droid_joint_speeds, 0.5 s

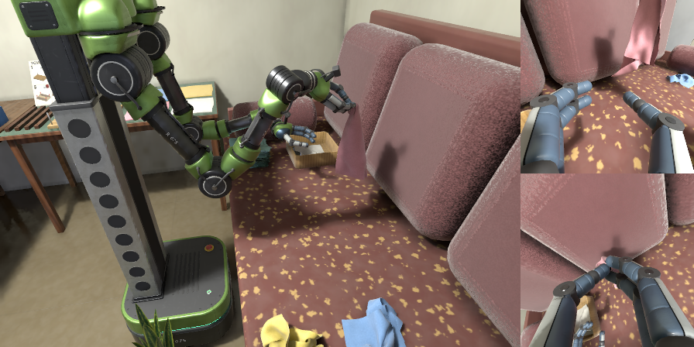R joints 6 24 124 41 -75 113, 684 -200 1108, 83 0 -56, -28 -87 -41, 0, tips 0 -5 145, 12 7 147, -12 2 147. L joints -2 7 96 80 -82 21, 626 4 889, 74 -65 -18, -66 -75 0, 44, tips 0 31 145, 12 -30 147, -12 -30 147. Torso joints 519. Base. Camera 322 -1043 1454, 9 83 -55, 99 -14 -5

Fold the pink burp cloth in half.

[-0.10, 0.02, -0.03, -0.27, 0.21, 0.51, 1.00, 0.000, 0.000, 0.000, 0.000, 0.000, 0.000, 0.000, 0.000, 0.000, -0.16, -0.16, 0.20, -0.11, 0.33, 0.12, 0.65, 0.000, 0.000, 0.000, 0.000, 0.000, 0.000, 0.000, 0.000, 0.000, 0.000, 0.000, 0.000, 0.000]
